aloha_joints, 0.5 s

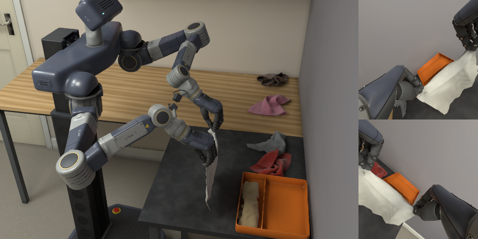R joints 66 82 -72 109 67 -67 30, 525 -231 277, 16 7 -98, 96 22 18, 0, tips 14 41 125, 18 49 125, 4 52 127, -13 47 122, -27 49 109. L joints 12 109 -95 99 60 -77 92, 508 -41 278, 17 -4 -98, -98 6 -18, 0, tips 14 -46 124, 21 -50 126, 5 -48 126, -12 -47 122, -28 -49 109. Torso joints 571. Base. Camera 761 -1295 1129, -25 81 -54, 96 29 -1
[0.205, 1.902, -1.666, 1.731, 1.048, -1.344, 1.600, 0.00, 0.014, -0.046, 0.124, 0.021, -0.050, 0.126, 0.005, -0.048, 0.126, -0.012, -0.047, 0.122, -0.028, -0.049, 0.109, 1.145, 1.425, -1.262, 1.903, 1.162, -1.165, 0.522, 0.00, 0.014, 0.041, 0.125, 0.018, 0.049, 0.125, 0.004, 0.052, 0.127, -0.013, 0.047, 0.122, -0.027, 0.049, 0.109, 0.571, 0.000, 0.000, 0.000]

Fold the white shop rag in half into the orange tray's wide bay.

[0.205, 1.902, -1.666, 1.731, 1.048, -1.344, 1.600, 0.00, 0.017, -0.064, 0.116, 0.019, -0.038, 0.121, 0.005, -0.041, 0.122, -0.012, -0.048, 0.122, -0.028, -0.049, 0.109, 1.145, 1.425, -1.262, 1.903, 1.162, -1.165, 0.522, 0.00, 0.017, 0.064, 0.115, 0.020, 0.038, 0.121, 0.004, 0.043, 0.122, -0.013, 0.048, 0.122, -0.028, 0.049, 0.109, 0.571, 0.000, 0.000, 0.000]
